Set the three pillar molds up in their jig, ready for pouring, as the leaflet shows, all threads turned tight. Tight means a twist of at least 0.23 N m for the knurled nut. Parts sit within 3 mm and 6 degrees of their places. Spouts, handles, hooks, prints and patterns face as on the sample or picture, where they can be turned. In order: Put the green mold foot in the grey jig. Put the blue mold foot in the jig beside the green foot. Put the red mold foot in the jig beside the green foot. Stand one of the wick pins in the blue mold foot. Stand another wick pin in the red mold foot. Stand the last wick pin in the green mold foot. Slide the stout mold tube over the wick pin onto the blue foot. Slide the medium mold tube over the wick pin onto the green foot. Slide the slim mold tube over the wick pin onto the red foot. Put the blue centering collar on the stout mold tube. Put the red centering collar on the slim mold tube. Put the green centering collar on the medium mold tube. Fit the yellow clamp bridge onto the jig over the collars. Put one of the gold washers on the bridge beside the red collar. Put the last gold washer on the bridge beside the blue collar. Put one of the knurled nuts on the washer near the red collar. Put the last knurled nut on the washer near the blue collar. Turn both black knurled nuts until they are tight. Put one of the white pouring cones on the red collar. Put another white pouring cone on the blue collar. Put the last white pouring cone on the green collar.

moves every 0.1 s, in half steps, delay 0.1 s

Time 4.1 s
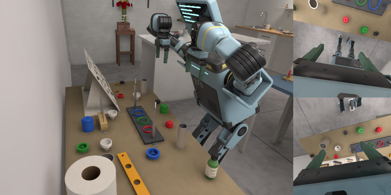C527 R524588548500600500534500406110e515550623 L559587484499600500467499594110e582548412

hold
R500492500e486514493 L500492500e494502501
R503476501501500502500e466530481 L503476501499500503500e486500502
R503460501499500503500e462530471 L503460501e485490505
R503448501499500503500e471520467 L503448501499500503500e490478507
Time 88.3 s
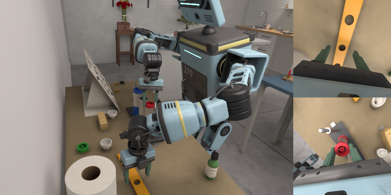C527 R508620460500599484400500501042e492554544 L496651378500600499589500545072e569572387

hold
hold
hold
hold
R500476500 L490486507501496502508
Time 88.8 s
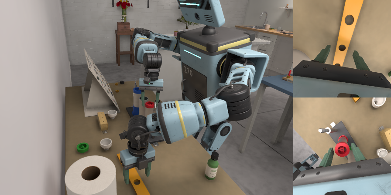C527 R508621460500599484400500501055e492555544 L496651378500600499589500545072e569572387

R500448500 L481472516503490501500
R500420500 L470470525505486502500
R499406503 L460482532506482504500
R494402512500502500500 L446490539509474505500e463498524
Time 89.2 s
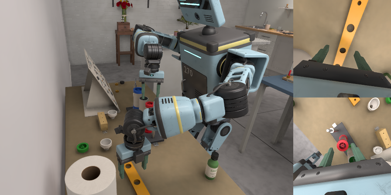C527 R508608460500599484400500501055e492550545 L491646382498600502585501552080e566571388

R489412527500506500500 L438492547510470506500e456500528
R479440554498510501500 L432492552511468508500e456502530
R469470579498514501500 L430494553510468511500
R464498592497516499500 L430494553510468511500
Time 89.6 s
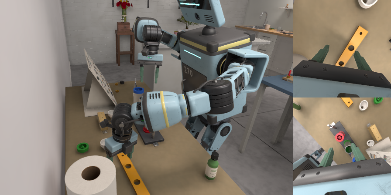C527 R504592468498599484400499507055e492541552 L477644392492599508571501570080e557571394

R461514596497518499500 L429492551509468509500
R462522598498518501500e483506603 L429494551507468510500
R462522598498518501500e491506602 L428494549506468513500
R462522598498518501500e495514602 L430492549506468513500
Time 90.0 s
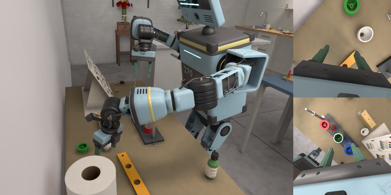C527 R496595489496598482402500520055e487541574 L461643403481598510552501585080e548573402

R462524598500518500500e500520602 L431494550506468513500
R462522598500518500500e508518600 L428492549504468514500
R462522598498518501500e515520601 L429494547504468514500
R462522598498518501500e520524599 L438498543503468512500
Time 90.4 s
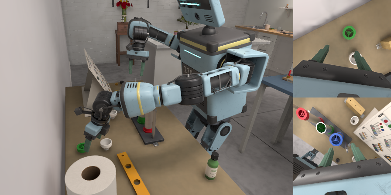C527 R487599511493598481406500533055e487545596 L445641413469595508530502595080e539575412

R462522598498518501500e527526594 L446504536503470512500
R462520598498518501500 L456514528502472513500
R462520598498516501500 L467522520501476511500
R462522598498516501500 L481526511500482509500
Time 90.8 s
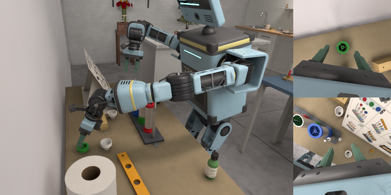C527 R477604535489597480412500547055e495553622 L434644421459591501506501600080e532578424

R462522598498518501500 L490524502501486506500
R461522596498518501500e550526569 L496516502
R462522598499518503500 L498506501499498503500
R462520598499518503500
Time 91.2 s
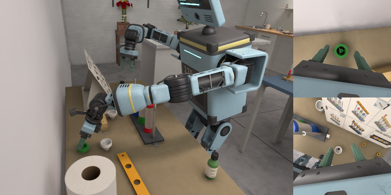C527 R468609556486597480419500558055e506559639 L432647422456590498499502600080e531580425

R462522598499518503500 L502502499500500500500
R462522598499518503500
R460522598498518501500
R460522598498518501500
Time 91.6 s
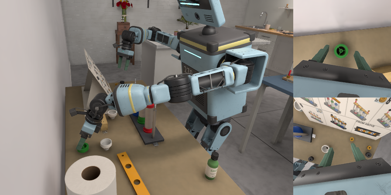C527 R461613574482596481426500568055e514565647 L432647422456590498499502600080e531580425

R462520598499518503500
R462520598499518503500
R462524598499518503500
R463538590501518502500
